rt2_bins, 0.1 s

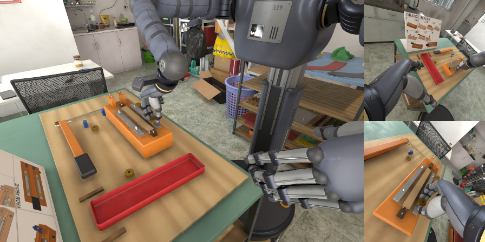R 497 -134 97, 0 0 -100, 8 -100 0, 21, tips 15 26 124, 24 63 125, 6 61 126, -10 40 66, -21 39 59. L 517 297 256, -36 -74 -57, -93 31 18, 96, tips 15 12 123, 21 -106 124, 4 -106 125, -13 -107 122, -28 -104 102. Base. Camera 766 371 441, -51 -67 -54, -78 63 -3

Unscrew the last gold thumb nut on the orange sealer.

0 128 128 128 128 127 166 243 128 130 127 128 127 128 128 128 128 128 128 126 128 128 127 128 128 128 128 128 128 0 128 128 128 128 128 128 128 128 128 128 128 128 128 128 128 128 128 128
